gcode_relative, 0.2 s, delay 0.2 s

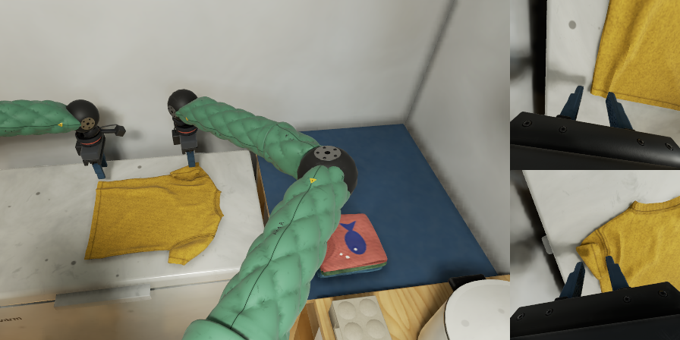R 924 -189 78, 0 0 -100, -99 -17 0, 38. L 889 83 67, -1 0 -100, -99 -10 1, 41. Camera 49 -334 945, 69 -5 -73, -4 -100 3

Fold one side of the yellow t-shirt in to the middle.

T1 G91 G1 X-0.2 Y-0.2 Z-22.6
T2 G91 G1 X-0.6 Y-0.6 Z-22.6
